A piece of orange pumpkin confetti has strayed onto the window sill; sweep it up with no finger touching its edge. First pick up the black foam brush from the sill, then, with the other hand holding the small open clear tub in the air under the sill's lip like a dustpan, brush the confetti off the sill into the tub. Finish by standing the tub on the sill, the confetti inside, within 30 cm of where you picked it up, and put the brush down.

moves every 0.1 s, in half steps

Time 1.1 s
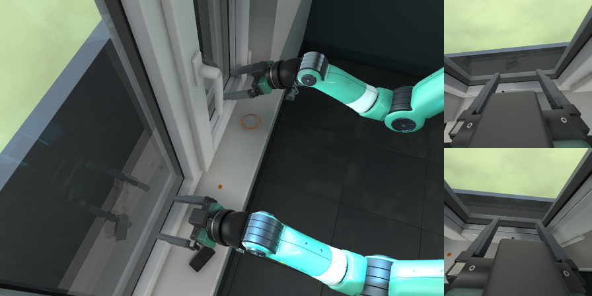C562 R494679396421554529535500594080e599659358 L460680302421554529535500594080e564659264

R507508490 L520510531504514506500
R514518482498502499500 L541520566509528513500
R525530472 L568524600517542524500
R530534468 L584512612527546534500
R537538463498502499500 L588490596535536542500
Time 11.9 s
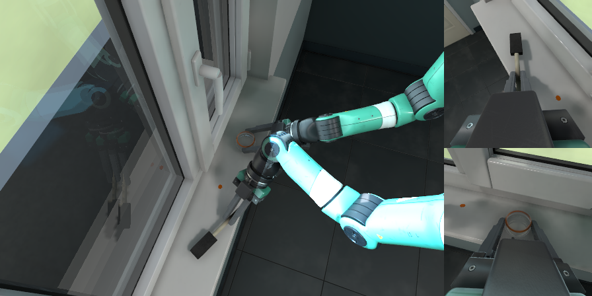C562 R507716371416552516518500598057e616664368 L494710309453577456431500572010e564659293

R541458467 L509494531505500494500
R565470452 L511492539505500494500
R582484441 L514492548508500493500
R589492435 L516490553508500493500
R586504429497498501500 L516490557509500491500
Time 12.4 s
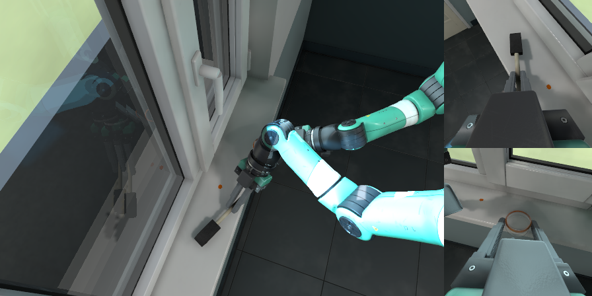C562 R521711361416552516518499598057e626663372 L496709317457581459431500572010e562658297

R577518425 L515488559509500491500
R549544422 L516488557509500491500
R520570421 L515490555509500491500
R493590420500500500500 L514490552509500491500
R479598422 L511490548506500492500
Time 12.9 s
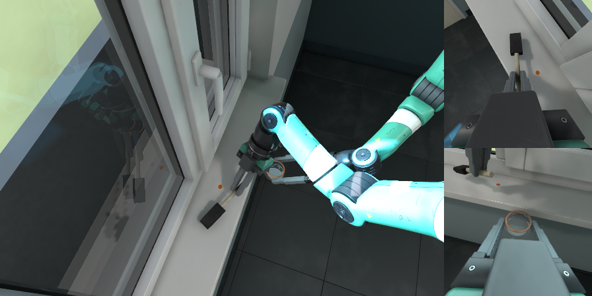C562 R528720348415551515518500598057e622663374 L499707327461585464431500572010e559655303

R467592429 L511490544506500492500
R455580439 L511492539505500494500
R442554459 L510494534505500494500
R435530478 L509494531505500496500
R433510495 L506494528505500496500
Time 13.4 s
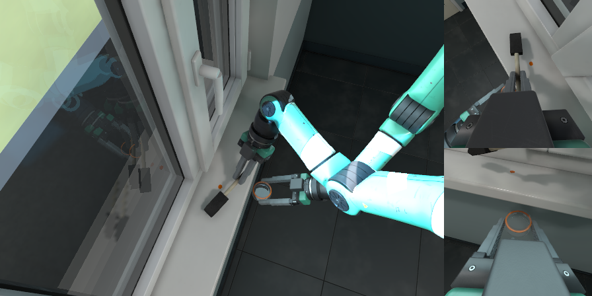C562 R517734337415551515518500598057e605662358 L501705335465588467431500572010e557652307

R439500500 L506496523
R456498502 L503496515504500497500
hold
hold
hold
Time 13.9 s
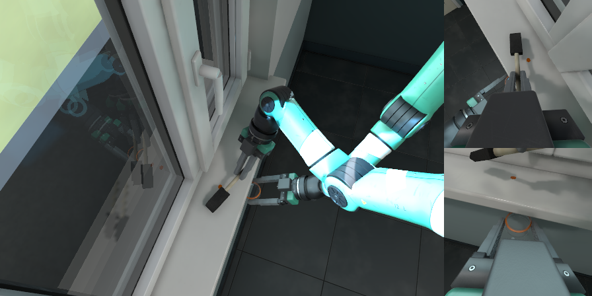C562 R510734337416552515518500598057e598660354 L502704337467589468431500572010e557651309

hold
L504508522
L506516546499500502500
L509522565
L510522568499500502500
L509524556498500499500
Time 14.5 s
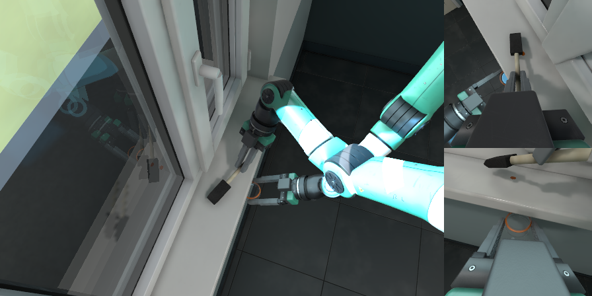C562 R510734337416552515518500598057e598660354 L503707345466588467431500572010e555646315

L509526545
L509528531
L510528521
L514522516499502497500
L522514514
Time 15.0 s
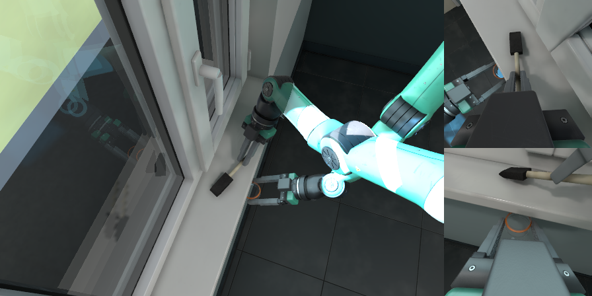C562 R510734337416552515518500598057e598660354 L505712352466588466431501572010e554639323

L534508513
L543504508499500497500
L550504503
L551504501
L552504500499500497500
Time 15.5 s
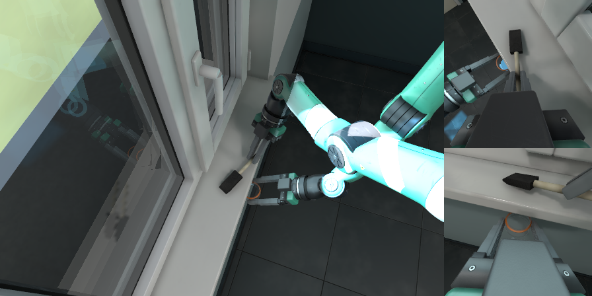C562 R510734337416552515518500598057e598660354 L512713353467588466431502573010e558641323

L554504500497502496500
L554504500
L554504500
L549504500499500497500
L547504499
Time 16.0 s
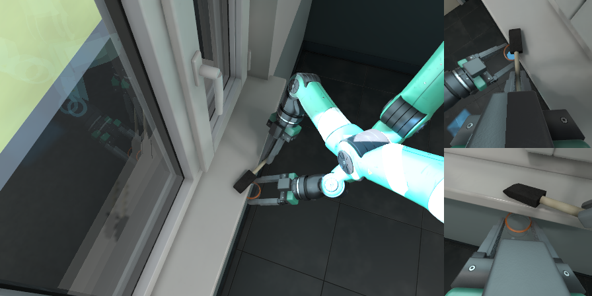C562 R510734337416552515518500598057e598660354 L523714353468588465432504573010e563645321

L540502500499500497500
L536502500
L531502500
L530502502498500499500
L529502501
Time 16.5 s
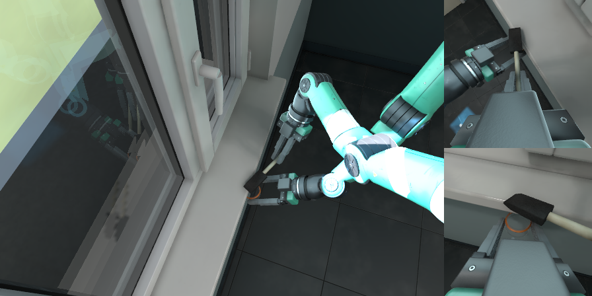C562 R510734337416552515518500598057e598660354 L530714353469588465432505573010e567646320

L527502500496500498500
hold
hold
hold
hold
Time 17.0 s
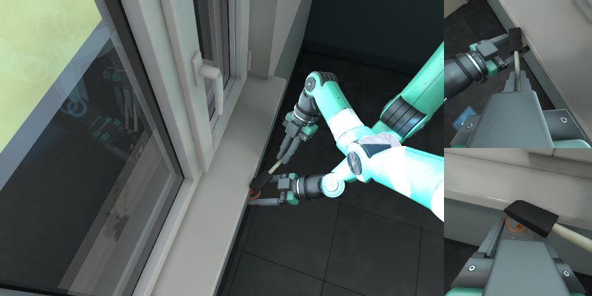C562 R510734337416552515518500598057e598660354 L533715353470588463432507573010e568646321

R526502498 L487478495
R554502496 L470460489
R579498500 L450460466499498502500
R585486510 L440474442497498505500
R571462527502498501500 L432492423495496506500
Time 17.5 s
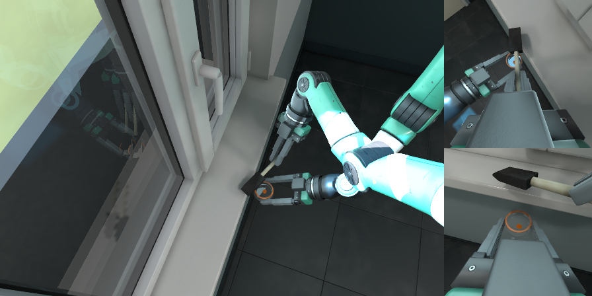C562 R521733337416552515518500598057e606663359 L526709348469588463432506573010e566649317

R553436545 L432504414494496508500
R537416559501496503500 L431508411494496508500
R528406568499496502500 L432510409494498508500
R516406573 L432510409494498508500
R504412576 L432510409494498508500
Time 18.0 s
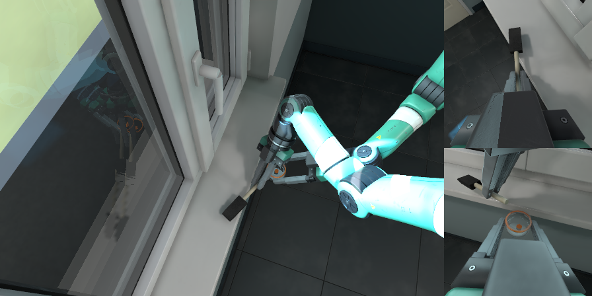C562 R529717349416552513515501599057e623663375 L512711331466585459430506571010e563654306

R477434576 L432510409495496509500
R451458574 L432508409495496509500
R428480571502502501500 L432508409495496509500
R418494568502504501500 L431508411494498508500
R415502566 L435510415494498508500
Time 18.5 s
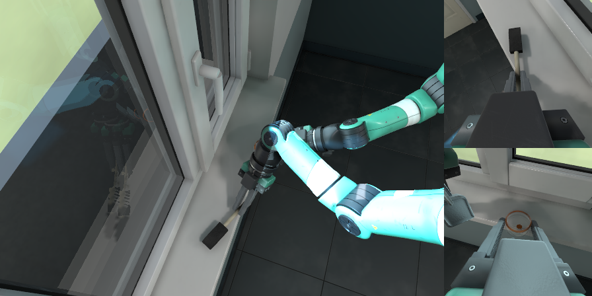C562 R518711362416552513516500599057e628662372 L499713313463582456428504569010e562657297

R419506562501504503500 L442508424495498506500
R434516550 L453508438495498504500
R452524536 L464504452497498505500
R471530521500502500500 L477502470
R484530510
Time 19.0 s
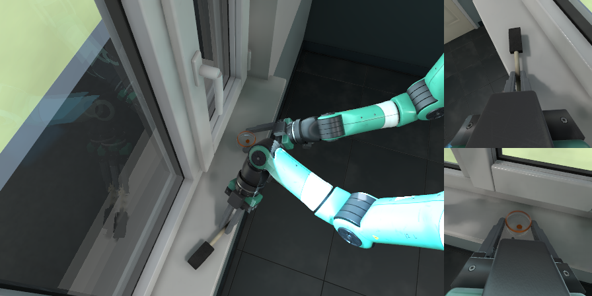C562 R507715371415551515517500598057e618664368 L491714303461579454427503568010e560658293

R494522504
hold
hold
hold
hold
R500502500500500500523 L500512500
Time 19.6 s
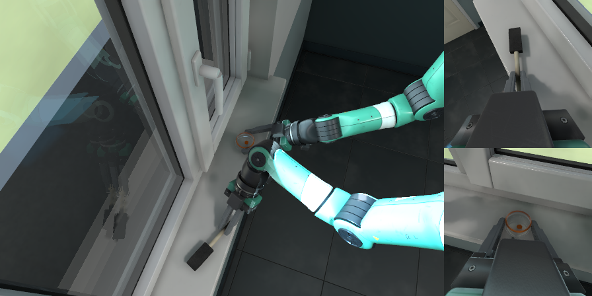C562 R507717371415551515518500598057e616664368 L491714302460579454427503568010e560658293

L499522502
L499530502498500499500
R500500500 L499528502
L499520502
hold
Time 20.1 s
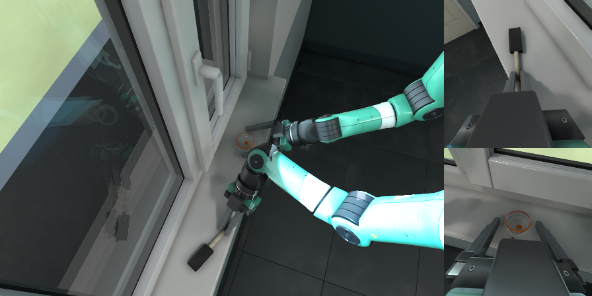C562 R507717371415551515518500598080e616664368 L490719303461579453427504568010e559658294

hold
hold
hold
R524484497 L501500498500500500538
R551470492
R582458485
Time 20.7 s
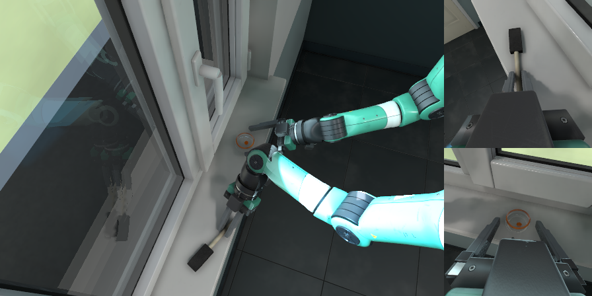C562 R511715370415551515518500598080e619663368 L490719303461579453427504568022e559658294

R599452483 L503496499
R604456481 L505474498
R603460483500500500500 L513450496501500503500
R588468486 L531434491503500504500
R571476489 L549434487502500505500
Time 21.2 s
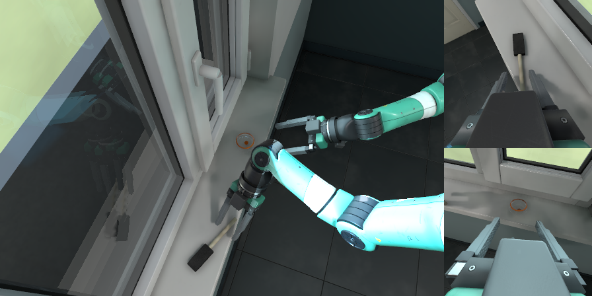C562 R530707367416552515518500598080e637660375 L493712302460579454427503568048e561659292

R544486493 L556446486501500507500
R524492497 L552458486
L535474489500498504500
L519486494
hold
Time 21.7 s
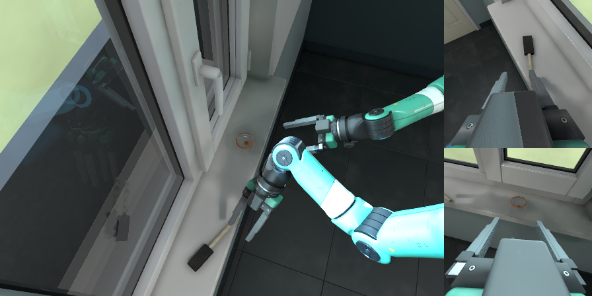C562 R534705366416551515518500598080e641658379 L501705300458578454427500568048e569662286

hold
hold
hold
hold
hold
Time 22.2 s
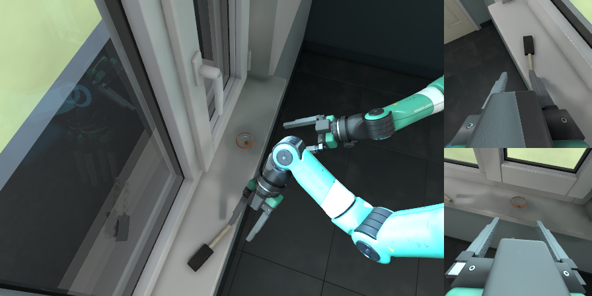C562 R534705366416551515518500598080e641658379 L501705300458578454426500568048e569662286

hold
hold
hold
hold
hold
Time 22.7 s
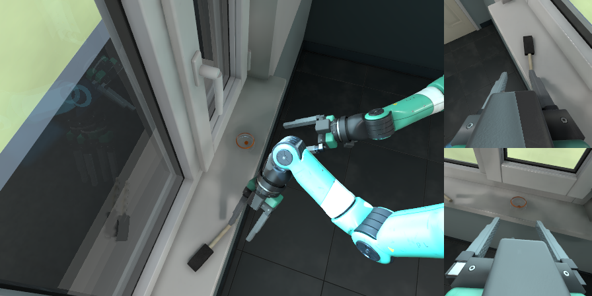C562 R534705366416551515518500598080e641658379 L501705300458578454426500568048e569662286

done
